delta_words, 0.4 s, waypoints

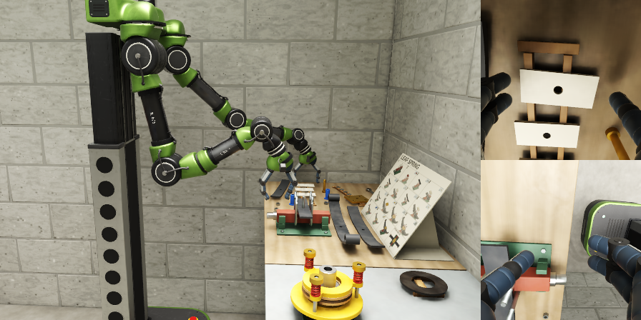R 127 416 1256, -6 100 -1, -99 -6 -12, 55, tips 0 -36 146, 12 36 147, -12 35 147. L 344 554 1922, -2 100 0, 99 2 -10, 100, tips 0 59 146, 12 -58 147, -12 -58 147. Base. Camera 1435, 0 23 97, 100 -1 0

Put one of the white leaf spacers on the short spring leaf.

R right 0 close 1t500500500i500500500m500500500 L down 16 tipaway 0 open 1t500500500i500499500m500499500 B500500500
